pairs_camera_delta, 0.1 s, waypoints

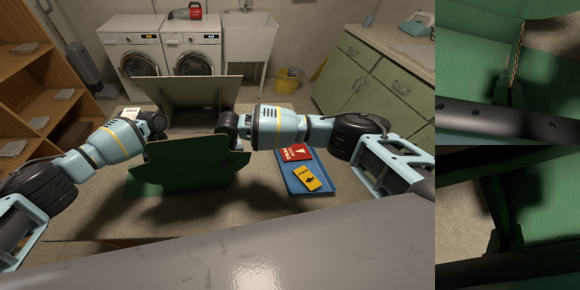R 30 76 640, 0 63 78, -99 12 -10, 9. L -197 115 614, 8 92 39, -99 12 -10, 3. Base. Head -10 52. Camera 576, 0 -62 -78

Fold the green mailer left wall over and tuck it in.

R: position x=+0 y=+4 z=+5 rotation rx=+0.0 ry=+0.1 rz=+0.3 grip=-1 | L: position x=-2 y=+3 z=+3 rotation rx=+0.0 ry=-0.1 rz=+0.1 grip=-2 | base forward=+0 left=+0 turn_left=+0.0 | head pan=+1.0 tilt=-0.2
